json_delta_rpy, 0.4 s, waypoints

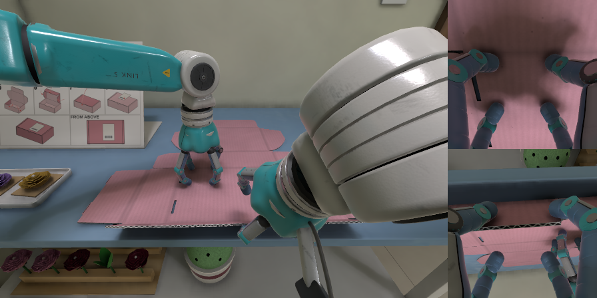R 357 -63 64, 52 9 -85, 58 70 43, 62, tips 0 -39 123, 41 0 124, 0 37 123, -37 0 123. L 501 50 15, 0 1 -100, 71 -71 -1, 59, tips 0 36 123, 37 0 123, 0 -36 122, -36 0 122. Base. Head 0 32. Camera 165 0 288, 85 0 -53, 0 -100 0

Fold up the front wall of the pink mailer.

{"right": {"position": {"x": 52.5, "y": 0.2, "z": 17.7}, "rotation": {"roll": 0.4, "pitch": 2.4, "yaw": 0.1}, "grip": 0.47, "thumb": {"thumb_x": 0.0, "thumb_y": 2.5, "thumb_z": -0.9}, "index": {"index_x": -4.2, "index_y": 0.0, "index_z": -1.7}, "middle": {"middle_x": 0.0, "middle_y": -6.4, "middle_z": -2.0}, "ring": {"ring_x": 6.1, "ring_y": 0.0, "ring_z": -2.0}}, "left": {"position": {"x": -1.4, "y": 2.0, "z": -9.4}, "rotation": {"roll": 0.3, "pitch": -0.2, "yaw": -0.2}, "grip": 0.48, "thumb": {"thumb_x": 0.0, "thumb_y": 0.7, "thumb_z": -0.3}, "index": {"index_x": -1.5, "index_y": 0.0, "index_z": 0.0}, "middle": {"middle_x": 0.0, "middle_y": -0.4, "middle_z": 1.1}, "ring": {"ring_x": -1.0, "ring_y": 0.0, "ring_z": 2.2}}}
